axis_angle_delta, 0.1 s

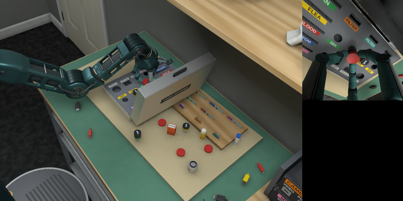R 607 -188 961, 0 0 -100, -100 -9 0, 28, tips 0 -21 152, 19 11 152, -21 12 153. Base. Camera -47 -887 1900, 47 48 -75, 73 -69 1

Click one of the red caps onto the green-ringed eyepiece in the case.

position: 0.1 0.0 -0.4; gripper: 1.4; thumb: 0.0 0.8 -0.3; index: -0.9 -0.4 -0.4; middle: 1.1 -0.8 -0.5
base: 0.0 0.0 0.0
